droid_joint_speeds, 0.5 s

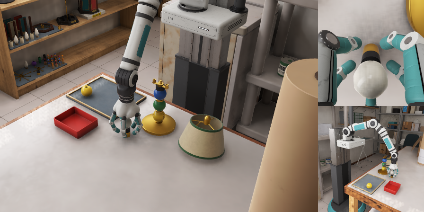R joints -9 65 81 0 34 -56, 653 92 33, 0 0 -100, 43 90 0, 56, tips 0 -36 146, 34 -11 146, 21 29 146, -21 29 146, -33 -11 146. Torso joints 897. Base. Camera 1581 910 1005, -67 -48 -57, -60 80 4

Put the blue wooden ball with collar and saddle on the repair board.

[0.00, -0.15, 0.09, 0.00, 0.05, 0.00, 0.63, 0.000, -0.001, 0.002, 0.000, 0.000, 0.000, 0.000, 0.000, 0.000, -0.001, 0.000, 0.002, -0.002, -0.001, 0.002, 0.000, 0.000, 0.000, 0.000]
